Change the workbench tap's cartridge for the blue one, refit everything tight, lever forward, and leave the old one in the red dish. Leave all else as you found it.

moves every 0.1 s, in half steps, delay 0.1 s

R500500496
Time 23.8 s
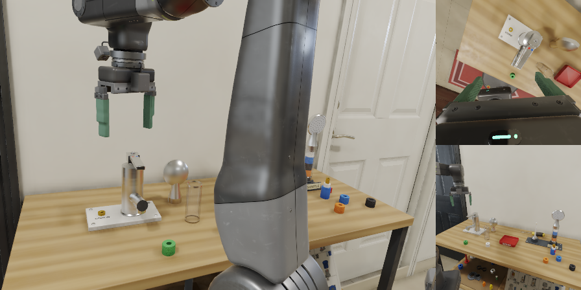C515 R456541413500600500552500585110e514465337

R500498496
R500488496e476490524
R500474496e476476524
R501462497e476466524
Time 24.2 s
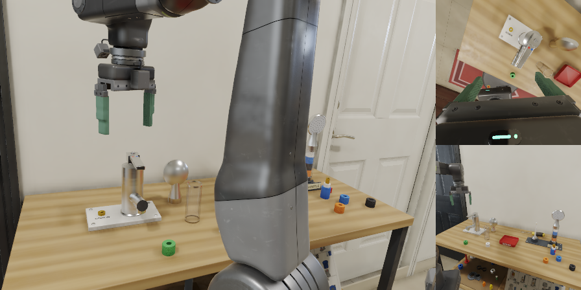C515 R456539412500600500552500585110e514464337

R501454497e478464523
R500450496e478462523
R500454496e478462523
R500458496e476462524
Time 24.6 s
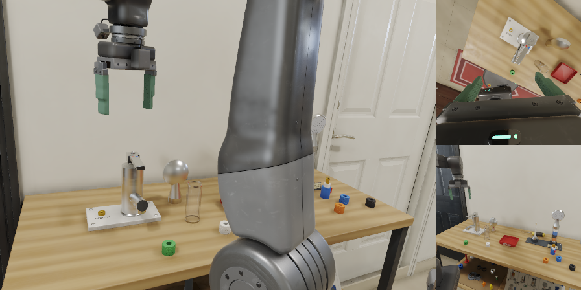C515 R456528412500600500552500585110e515455337

R500460496e476462524
R500460496e476462524
R502462495e476462524
R502460495e476462524
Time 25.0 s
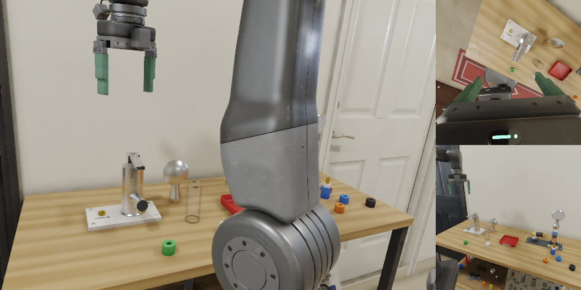C515 R456519412500600500552500585110e515446337

R500458496e476462524
R500460496e475462525
R500460496e475462525
R501460497e475462525
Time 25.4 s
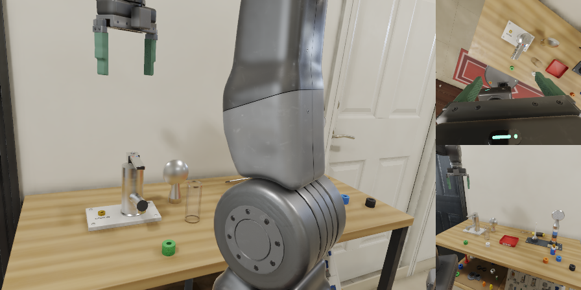C515 R456510412500600500552500585110e515437337

R501460497e475462525
R500466496e475462525
R502476495e474466527
R500488496
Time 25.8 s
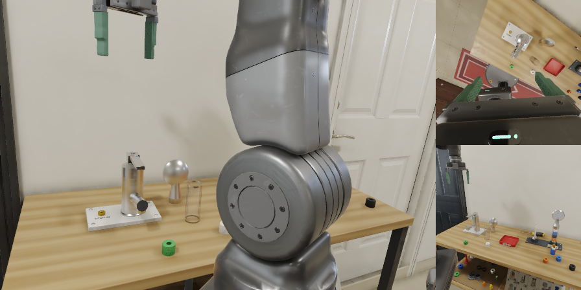C515 R456502412500600500552500585110e515428337

R500498496
hold
hold
hold
R512498501500504500500
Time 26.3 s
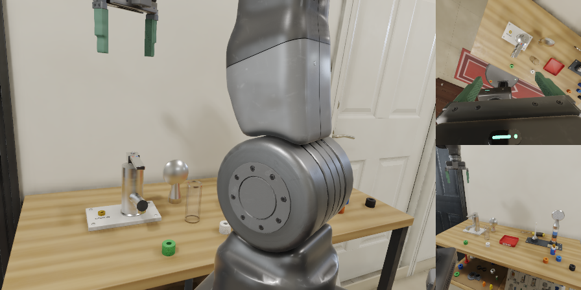C515 R456502412500600500552500585110e515426337

R524500507500508500500
R545500517500516500500
R566500526502524499500
R586500534502532499500
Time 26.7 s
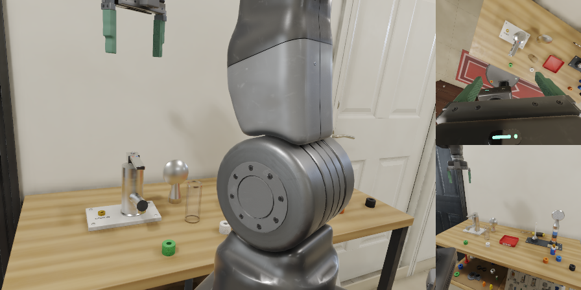C515 R461501415500600499557501582110e516425336

R598500539500536500500
R602500543500538500500
R602500543502536499500
R601500541502536499500
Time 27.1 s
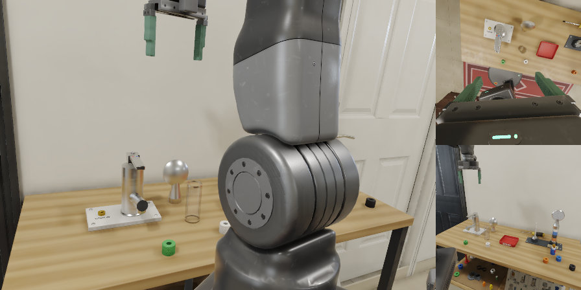C515 R481501424499600499576501565110e519425336

R601498541502538499500
R602498543502538499500
R603500545499538498500
R603502545499538498500
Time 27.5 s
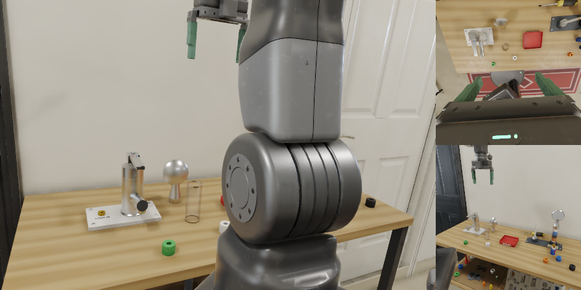C515 R502501434499600500591501541110e520425339

R603502545502536499500
R602500543502536499500
R601500541501536497500
R590500538499534498500
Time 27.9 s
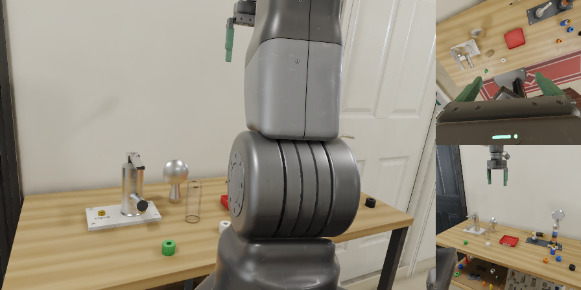C515 R524501444499600500599501515110e521427348

R578500531500528500500
R554500521502520499500
R535500511502512499500
R515500503
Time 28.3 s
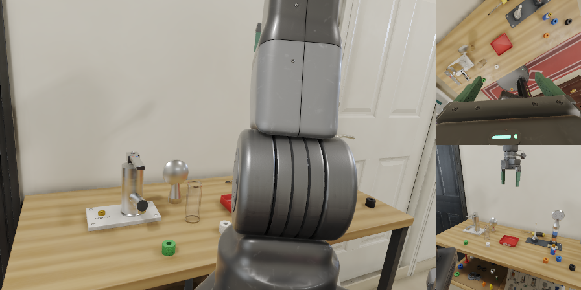C515 R540501452499600500600501494110e523428356

hold
hold
hold
hold
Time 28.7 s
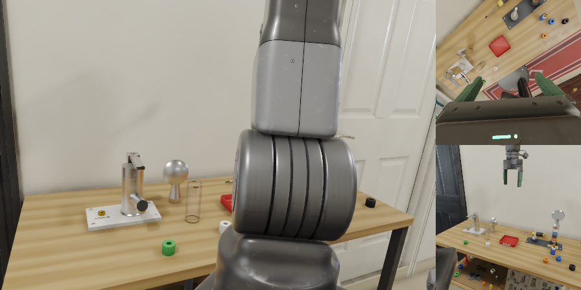C515 R542501453500600500600501492110e524429358

R501502493
hold
hold
R502500495
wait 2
B498497500
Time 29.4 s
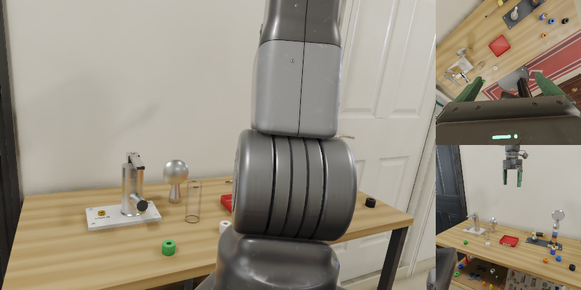C515 R542501452500600500600500492110e524429357

B493489500
B485477500
B478466500
B472457500
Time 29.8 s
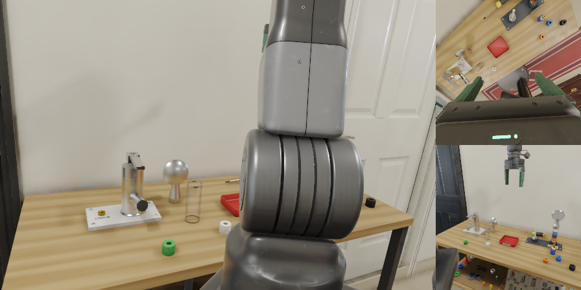C515 R546501454500600500600500492110e529429360

B468452500
B467450501
B468450501
B470453500
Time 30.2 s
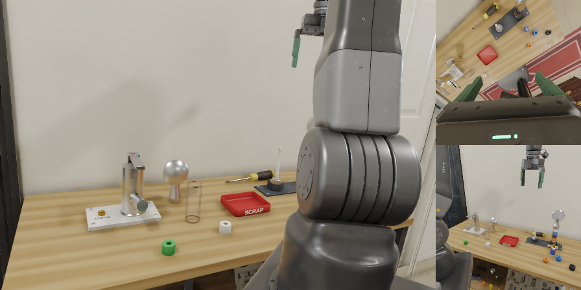C515 R569501465499600500600501492110e550429370

B474460499
B480470500
B487481500
B495492500
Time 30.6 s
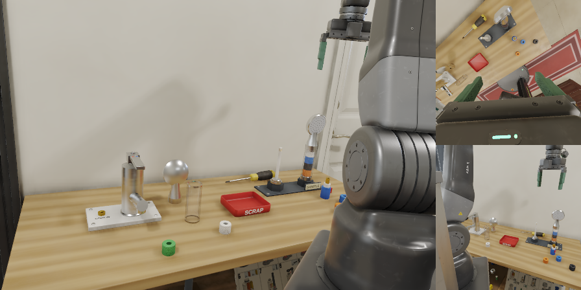C515 R588501474499600500600501492110e569428379

hold
hold
hold
R508502498500502500500
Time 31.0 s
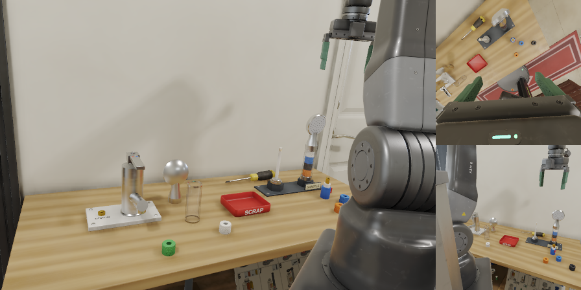C515 R589501475500600500600500492110e571428380

hold
hold
hold
R496510500500504500460
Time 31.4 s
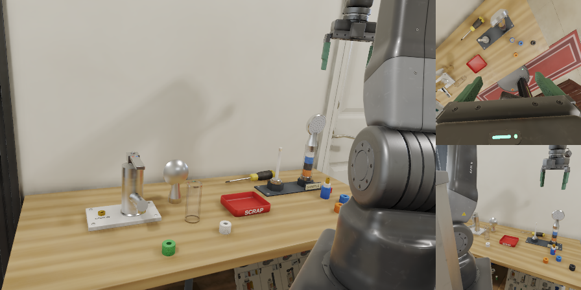C515 R590501475500600500600500491110e571429380

R490520507500508500460
R481536519500514500460
R473550530500520500500
R464566539500528500460
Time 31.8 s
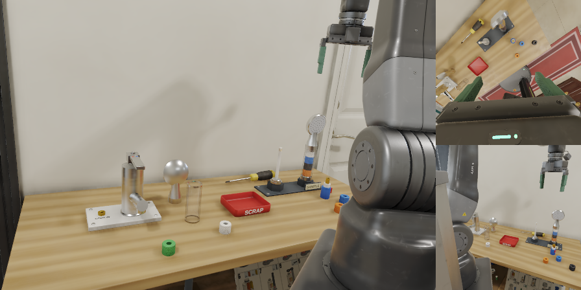C515 R587505477500600500599500485106e571429383

R459574547500532500471
R456580549503534501500
R456580549503534501500
R456580549500534500500
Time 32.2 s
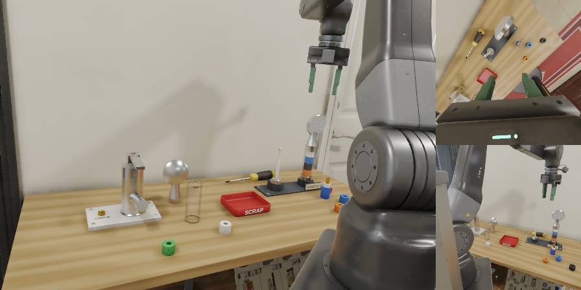C515 R579521488500600500593500463056e568434395

R457580550500534500500
R456580549501534502500
R457578548503534501500
R456580549502532499500
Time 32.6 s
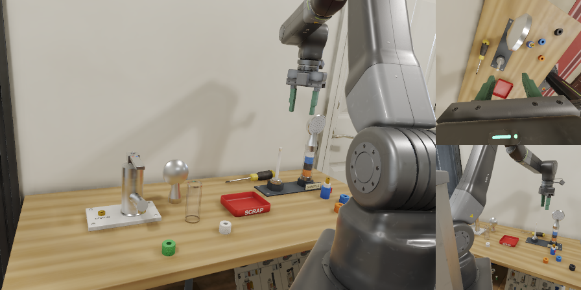C515 R569538499500600499581500441056e564442410

R457580550502532499500
R456580549501534502500
R457578548501534502500
R460574544501530502500
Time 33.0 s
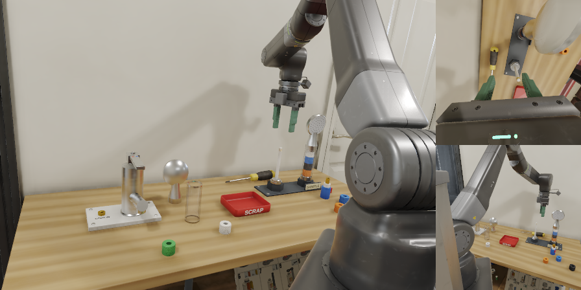C515 R559555511500600500563500423056e558453424

R464572539503528501500
R475574529502522499500
R483582518500514500500
R491588509
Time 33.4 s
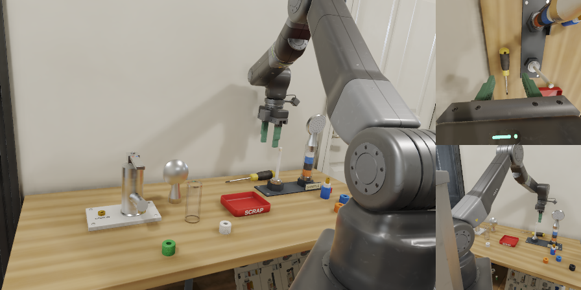C515 R551571520500600500546499411056e553465435

R497586499503502501500
R500566496
R502542495
R503518496500500500500
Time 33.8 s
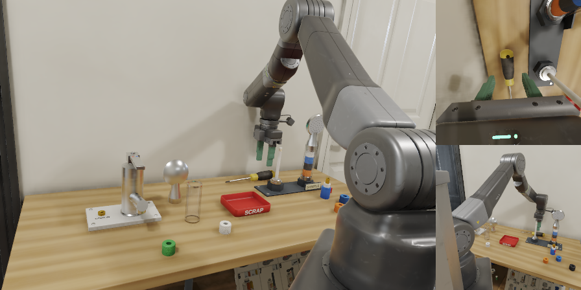C515 R550589521500600500543500410056e551474442

hold
R501500497
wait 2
R500502496
R500508496
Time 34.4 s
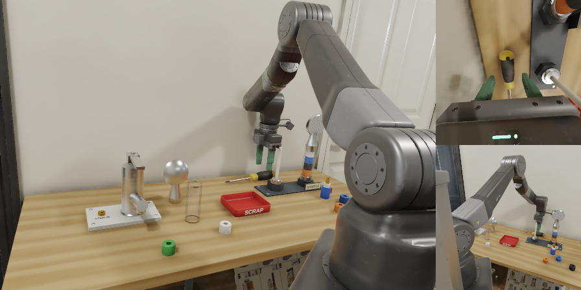C515 R550591521500600500543500410056e551476442

R498518496
R498524496
R497530495
R499532494
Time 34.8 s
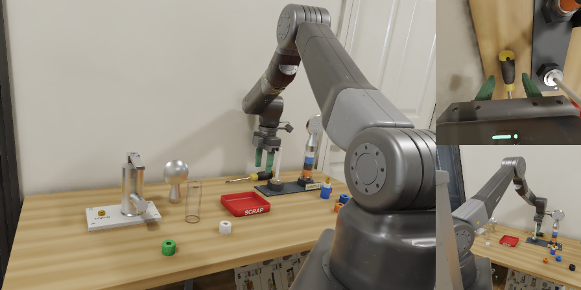C515 R550594521500600500543500410056e550478444

R500532496
R501528497
R501522497
R501514497
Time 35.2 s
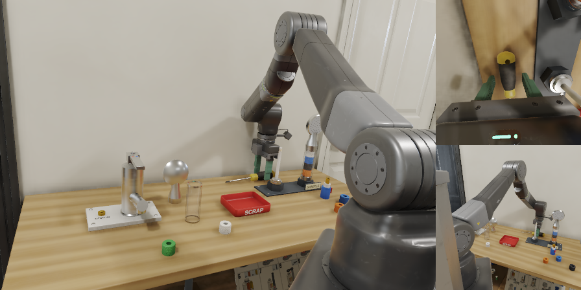C515 R549601521500600500543500410056e550482446

hold
hold
R500500496500500500460
R500500496500500500460
R501500497500500500460
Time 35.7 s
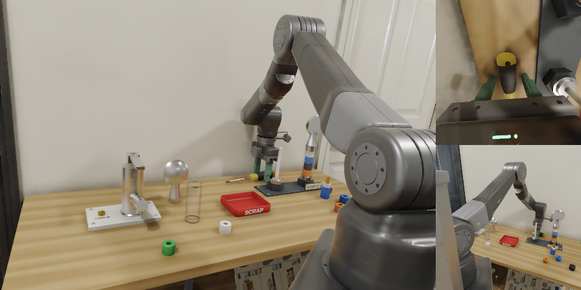C515 R549603521500600500543500410056e549483446

hold
R501500497500500500461
hold
hold
hold
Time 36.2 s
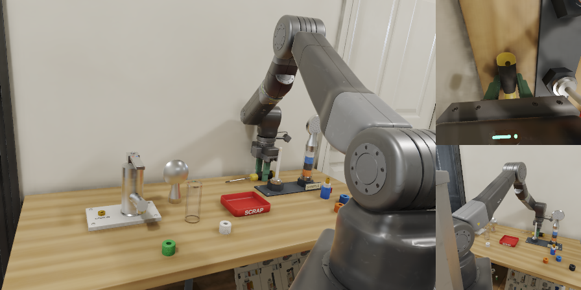C515 R549603521500600500543500410033e549483446

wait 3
R501486497
R500468496
R502438495
R502412495
R503398496
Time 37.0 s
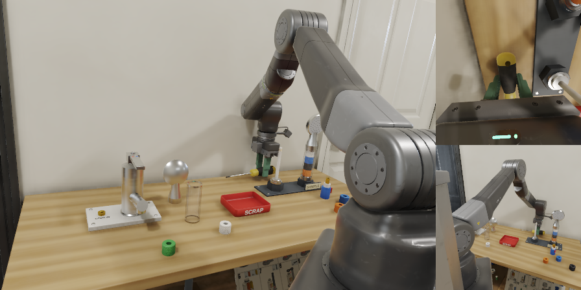C515 R549596521500600500543500410033e550479444

R501394497
R501392497
R500392496
R501398493
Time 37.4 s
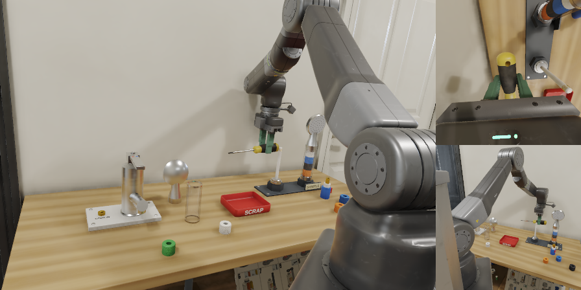C515 R549574521500600500543500410033e552467436

R503410485
R507440467
R510470447
R514498424
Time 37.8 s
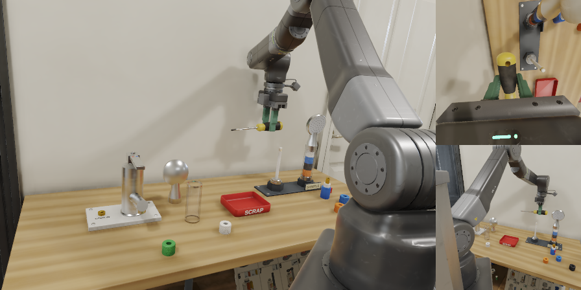C515 R550555518500600500543500410033e553458428

R517516407501500502500
R518524398
R520524392
R520524392
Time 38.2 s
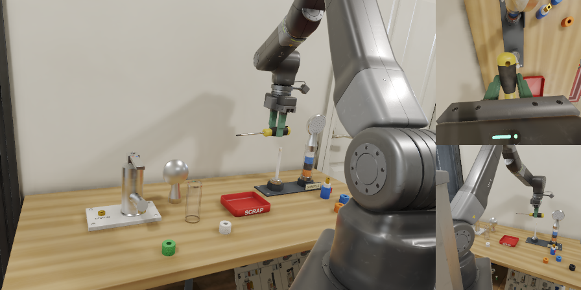C515 R553557500499600501543501410033e556447417

R520524392
R519524395498500501500
R519524395
R519524395
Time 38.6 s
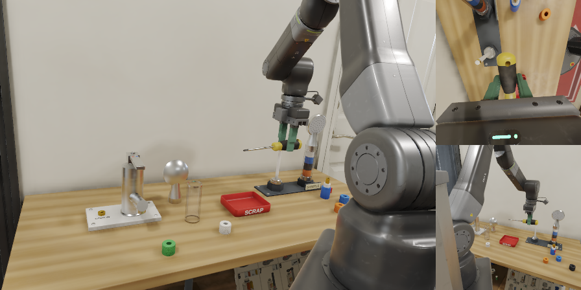C515 R557562477499600500543501410033e558439405

R518526398
R517530412498502501500
R514538432
R509560457
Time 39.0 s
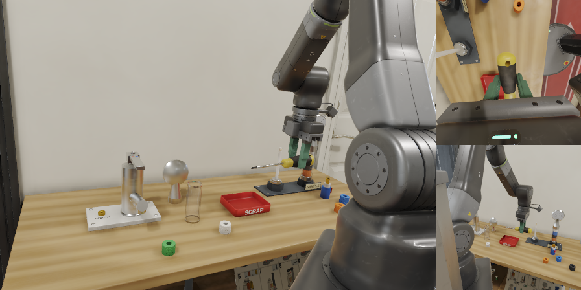C515 R561568457499600500543500410033e560435397

R505584475
R502600490
R500602496
R500590496
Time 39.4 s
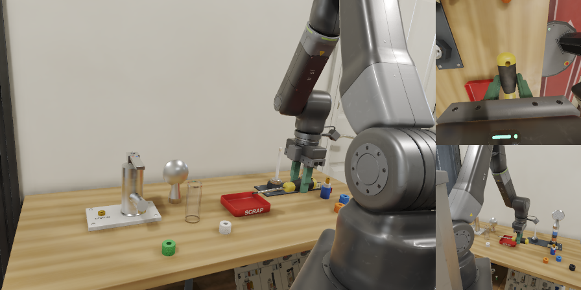C515 R563585451499600499542500409033e557442409

R502574495
R503550496
R501530497
R501516497
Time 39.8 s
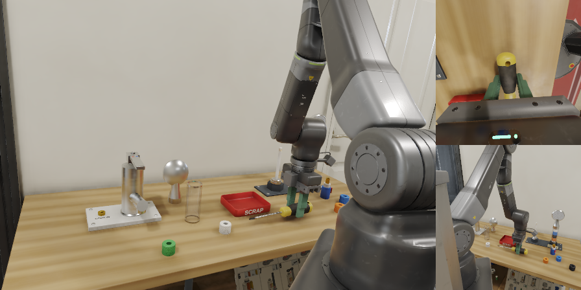C515 R563601451499600499542500409033e554453423

R501510497
hold
hold
hold
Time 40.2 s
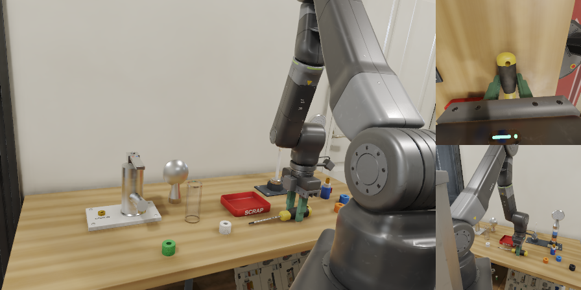C515 R563603451499600499542500409033e553455425

hold
hold
R500502500
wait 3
R501502497501500502523
hold
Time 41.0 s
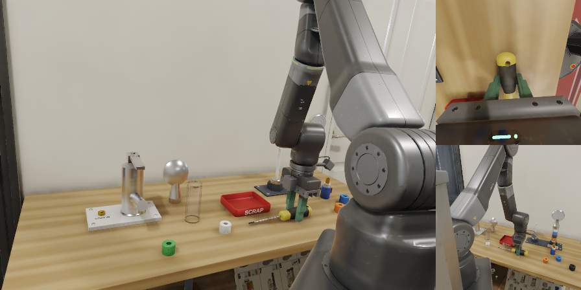C515 R563603451499600499542500409033e553455425

hold
hold
hold
hold
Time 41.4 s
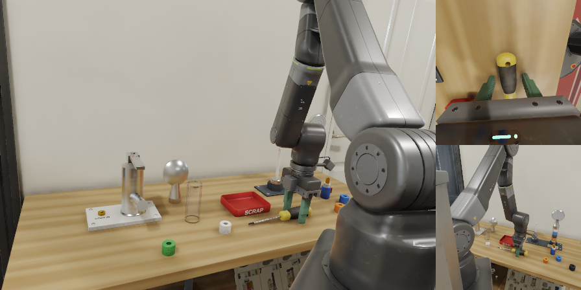C515 R563603451498600499542500409056e553455425

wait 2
R501500497498500508500
R500498496491500518500
R500496496483500532500
R497494495478500543500
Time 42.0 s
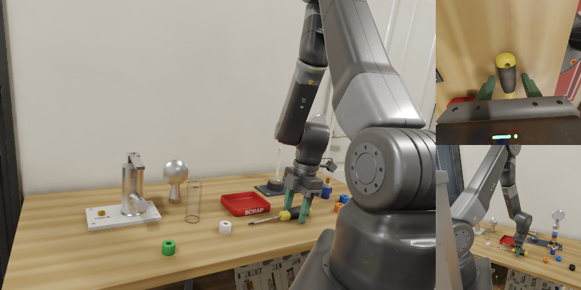C515 R563603451489599495542500409056e557455426

R495494496477500551500
R495494496478500552500
R498496496478500552500
R498498496477500551500
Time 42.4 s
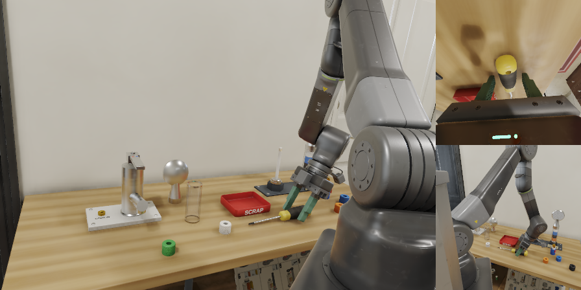C515 R561601451455587479542500409056e572459432

R498500496477500551500
R500500496478500548500
R500500496482500539500
R500502496487500527460
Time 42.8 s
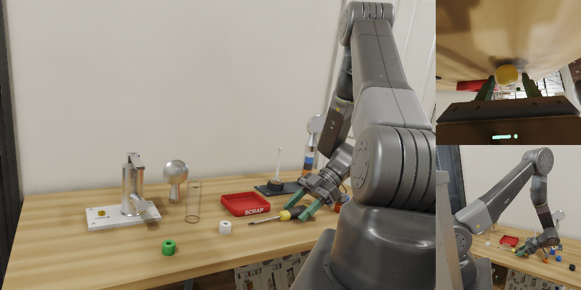C515 R561601451428561467542500409056e586473441

R500502496493500513460
R500500496497500504460
hold
R501502497500500500460
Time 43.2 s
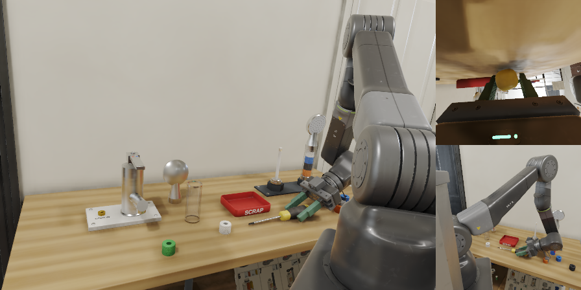C515 R561601450423553464542500409035e590479445

R501502497500500500490
R501502497500500500490
R501502497502500499490
hold
hold
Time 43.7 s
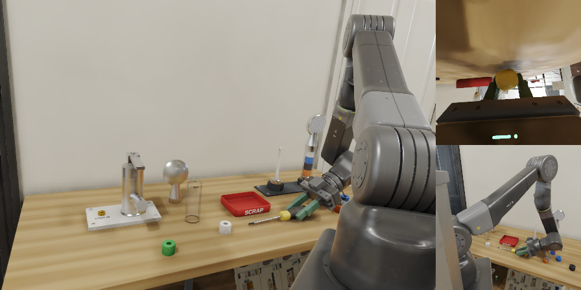C515 R561601450424553464543500410033e590479445

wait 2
R501486497
R501466497
R500434496
R500410496
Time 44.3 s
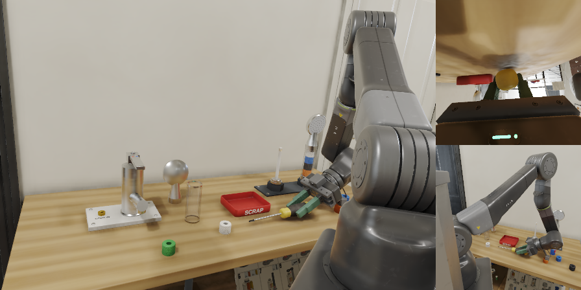C515 R561597450424554464542500409033e589476443

R496398497
R491398496500500500500
R477414494503502494500
R458434493506504486500
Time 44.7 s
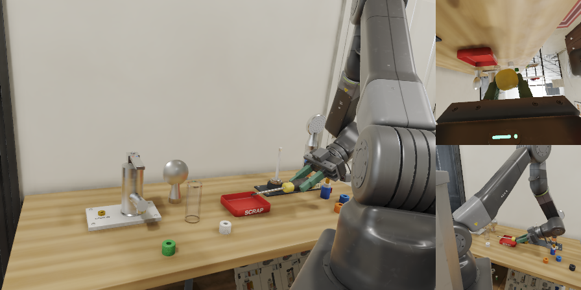C515 R560577450424555465542500409033e586460431

R434448492508506477500
R420454490513508473500
R412454488515508469500
R409452487514508467500
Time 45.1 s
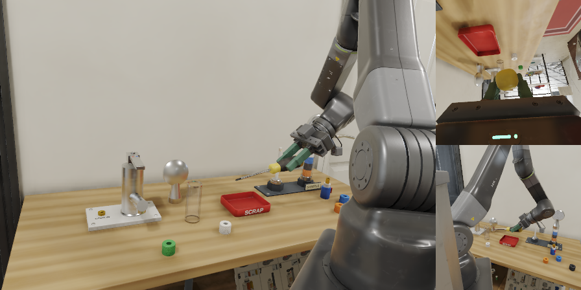C515 R547564449433568472539500408033e573444414

R410452489513508466500
R410452489512508467500
R410450489512510467500
R410450489512510467500
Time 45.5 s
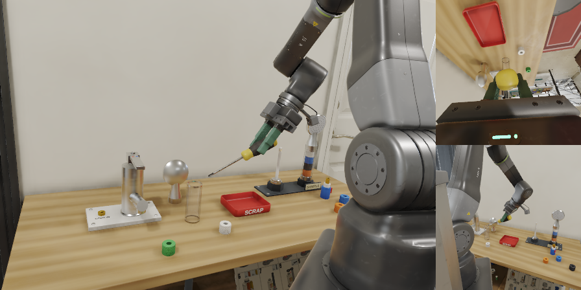C515 R527554447451586483533500406033e560433391

R409450487512508467500
R409450487509508466500
R409448487509510466500
R411450486509510466500
